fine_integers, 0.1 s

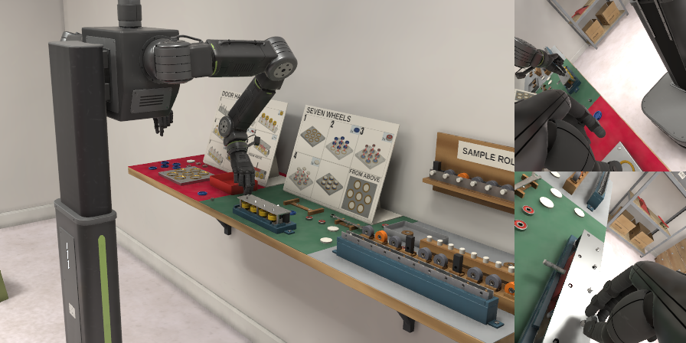R 346 -131 79, 0 0 -100, -28 -96 0, 3, tips 13 30 104, 20 45 105, 5 46 105, -8 34 50, -18 34 45. L 313 357 180, 0 0 -100, 14 99 0, 18, tips 13 -18 104, 13 -61 106, 6 -37 62, -8 -34 55, -18 -33 50. Base. Camera -704 -1614 640, 57 78 -27, 81 -59 1
34628,-13144,7876,-31097,4408,28,311,1291,2987,10431,1985,4491,10514,531,4625,10540,-820,3405,5007,-1811,3381,4491,31281,35730,18030,-2248,-31313,-10,1808,1269,-1810,10434,1262,-6077,10561,564,-3678,6225,-809,-3372,5516,-1755,-3290,5022,0,0,0

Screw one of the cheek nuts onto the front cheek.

34674,-13256,7814,-31144,4409,225,0,1299,3453,10219,1967,4313,10415,511,4390,10408,-833,3332,5084,-1791,3384,4480,31266,35763,18026,-2243,-31321,-52,1780,1288,-1791,10456,1246,-6047,10543,563,-3684,6241,-814,-3391,5440,-1736,-3290,5038,-1,6,2
